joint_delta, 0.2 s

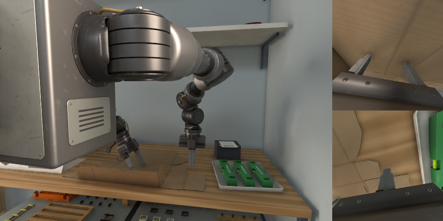R joints 92 18 -126 64 -58 16 -43, 627 -254 39, 0 0 -100, 7 -100 0, 0. L joints 86 8 -122 76 -27 11 78, 570 -26 18, 4 -51 -86, 100 7 0, 90. Torso joints 777. Base. Camera -276 -411 365, 95 29 -10, 29 -96 0

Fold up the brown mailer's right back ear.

R476484496469512501494500 L487491492483500498495501 T499 B500500500
